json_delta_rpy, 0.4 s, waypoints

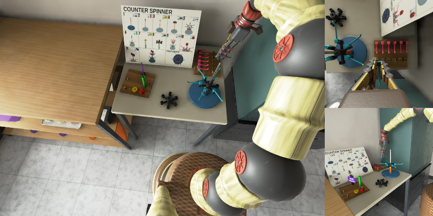R 673 48 157, -3 18 -98, 99 12 0, 12. Base. Camera 37 206 734, 41 10 -91, 24 -97 0

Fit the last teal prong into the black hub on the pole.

{"arm": {"position": {"x": -121.5, "y": -13.0, "z": 5.0}, "rotation": {"roll": -1.4, "pitch": 1.1, "yaw": 1.2}, "grip": 0.00}, "base": {"forward": 0.2, "left": 0.0, "turn_left": 0.0}}
